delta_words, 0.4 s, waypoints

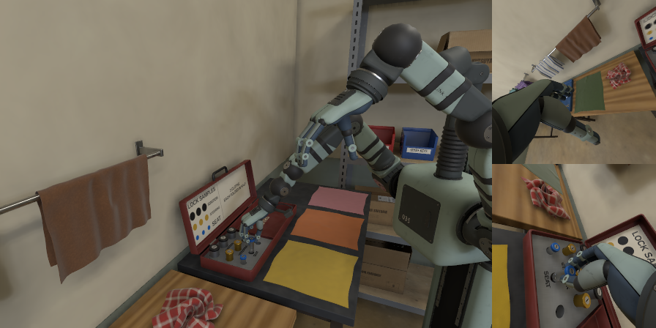R 8 538 845, -5 100 -2, -96 -5 -27, 11, tips 14 26 105, 20 50 106, 5 49 105, -9 37 47. L 140 145 487, 0 100 0, 99 0 16, 81, tips 13 10 103, 18 -89 104, 3 -89 105, -11 -90 102. Base. Camera 616, -1 30 95, 100 2 0

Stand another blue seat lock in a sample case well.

R left 1 down 4 away 2 tipnear 1 tipright 1 close 11t501512496i498489496m500497499r500500500 L right 0 tipaway 0 B500500500
